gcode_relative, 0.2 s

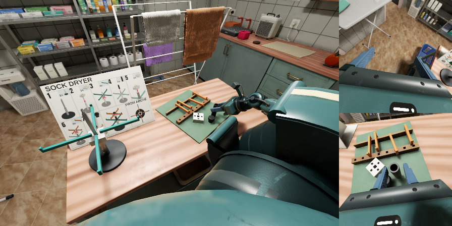R 316 -607 76, 76 -1 -65, -1 -100 1, 42. L 375 444 327, 76 14 -63, 18 -98 0, 110. Base. Head -43 44. Camera 89 -57 554, 53 -50 -69, -69 -73 0

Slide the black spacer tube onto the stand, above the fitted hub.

T1 G91 G1 X0.3 Y0.2 Z-0.5
